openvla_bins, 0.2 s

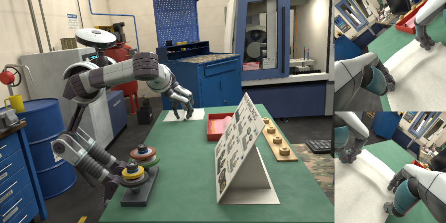R 100 29 1750, 11 95 28, 99 -11 -1, 40, tips 21 28 153, 30 88 155, 6 88 154. L 136 -24 1931, 12 95 28, -95 3 31, 0, tips 21 -50 154, 30 -62 155, 6 -66 155. Base. Camera 546, -11 -95 -28

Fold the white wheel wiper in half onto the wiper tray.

128 131 128 128 128 128 85 128 128 128 128 128 128 128 128 128 128 128 128 128 128 128 0 128 128 128 128 128 128 128 128 128 128 128 128
